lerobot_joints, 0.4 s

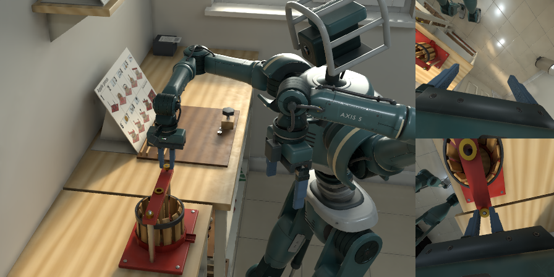R joints 90 55 -93 112 -92 86 -4, 428 -232 204, 1 0 -100, 87 -50 1, 21. L joints -3 128 31 108 135 -98 33, 334 319 479, 0 0 -100, 0 100 0, 110. Torso joints 456. Base. Camera 819 1122 1158, -31 -80 -52, -93 36 1
{"right_j1.pos": 89.7, "right_j2.pos": 55.1, "right_j3.pos": -93.1, "right_j4.pos": 111.7, "right_j5.pos": -91.9, "right_j6.pos": 86.5, "right_j7.pos": -3.5, "right_grip.pos": 19, "left_j1.pos": -3.3, "left_j2.pos": 128.1, "left_j3.pos": 30.5, "left_j4.pos": 107.6, "left_j5.pos": 134.5, "left_j6.pos": -98.5, "left_j7.pos": 32.9, "left_grip.pos": 100, "t1.pos": 456.0, "forward.pos": 0.0, "left.pos": 0.0, "turn_left.pos": 0.0}

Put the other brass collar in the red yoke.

{"right_j1.pos": 88.6, "right_j2.pos": 55.1, "right_j3.pos": -93.5, "right_j4.pos": 111.6, "right_j5.pos": -92.9, "right_j6.pos": 85.4, "right_j7.pos": -3.5, "right_grip.pos": 0, "left_j1.pos": -3.2, "left_j2.pos": 128.1, "left_j3.pos": 30.5, "left_j4.pos": 107.6, "left_j5.pos": 134.5, "left_j6.pos": -98.5, "left_j7.pos": 32.9, "left_grip.pos": 100, "t1.pos": 456.0, "forward.pos": -0.1, "left.pos": -0.1, "turn_left.pos": 0.0}
